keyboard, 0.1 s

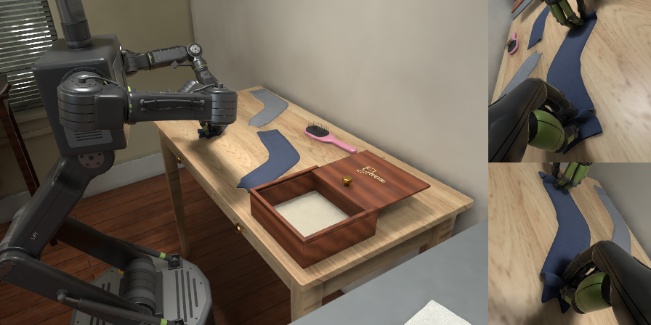R -165 633 1314, 0 100 2, 40 -2 92, 2, tips 16 41 122, 21 57 124, 4 59 124, -12 57 122, -28 59 109. L -190 634 1582, 1 100 -2, -54 2 84, 2, tips 16 -41 121, 21 -57 123, 4 -59 123, -12 -58 122, -28 -60 109. Base. Camera 647, -3 51 86, 100 6 0

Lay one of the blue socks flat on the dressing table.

R> r2 x2 thumb 0 1 0 L> r3 x2 middle 0 1 1 ring 0 1 0
